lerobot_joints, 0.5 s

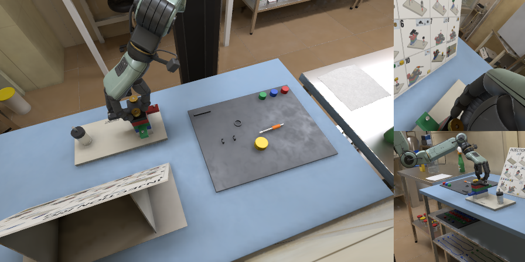R joints -8 11 96 -31 -87 55, 618 -21 135, -1 0 -100, 63 -78 0, 29, tips 19 32 149, 31 80 150, 8 80 150, -13 49 79. Torso joints 839. Base. Camera 936 246 600, -51 -14 -85, -20 98 -4
{"j1.pos": -8.0, "j2.pos": 10.9, "j3.pos": 96.2, "j4.pos": -31.1, "j5.pos": -86.9, "j6.pos": 55.0, "grip.pos": 25, "thumb_x.pos": 19.0, "thumb_y.pos": 31.8, "thumb_z.pos": 148.5, "index_x.pos": 30.7, "index_y.pos": 79.8, "index_z.pos": 150.1, "middle_x.pos": 8.4, "middle_y.pos": 80.5, "middle_z.pos": 149.6, "ring_x.pos": -13.4, "ring_y.pos": 49.0, "ring_z.pos": 79.0, "t1.pos": 839.2, "forward.pos": 0.0, "left.pos": 0.0, "turn_left.pos": 0.0}

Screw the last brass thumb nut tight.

{"j1.pos": 1.7, "j2.pos": 5.8, "j3.pos": 102.6, "j4.pos": -7.3, "j5.pos": -72.3, "j6.pos": 11.7, "grip.pos": 25, "thumb_x.pos": 19.0, "thumb_y.pos": 31.9, "thumb_z.pos": 148.5, "index_x.pos": 30.8, "index_y.pos": 80.1, "index_z.pos": 150.1, "middle_x.pos": 7.7, "middle_y.pos": 80.6, "middle_z.pos": 149.6, "ring_x.pos": -13.5, "ring_y.pos": 48.1, "ring_z.pos": 79.5, "t1.pos": 839.2, "forward.pos": 0.0, "left.pos": 0.0, "turn_left.pos": 0.0}
